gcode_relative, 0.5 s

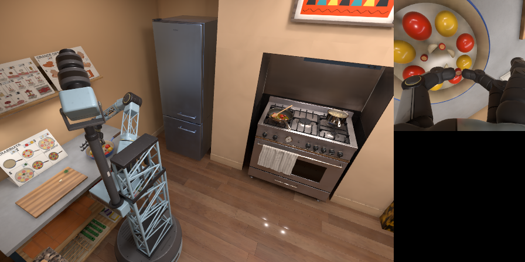R 693 -173 66, 14 29 -95, 41 85 32, 12, tips 0 -20 158, 30 116 164, 0 15 160, -30 116 164. Base. Camera -881 619 1288, 41 -71 -57, -87 -50 0

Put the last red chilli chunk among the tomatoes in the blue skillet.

G91 G1 X-0.5 Y0.4 Z-16.2 A0.0 B0.0 C0.0 S8.6
